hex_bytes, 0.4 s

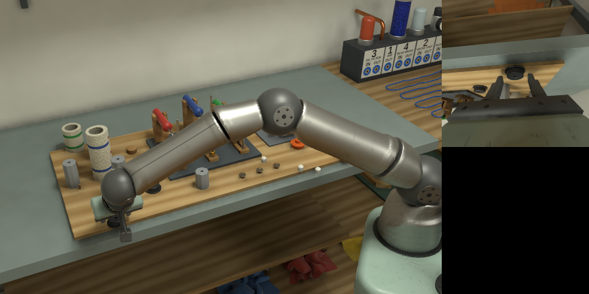R -273 787 930, -25 80 55, -91 0 -41, 53. Base. Camera 825, -1 54 84, 100 1 0

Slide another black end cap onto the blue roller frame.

82B80083C7F7819809851800800800
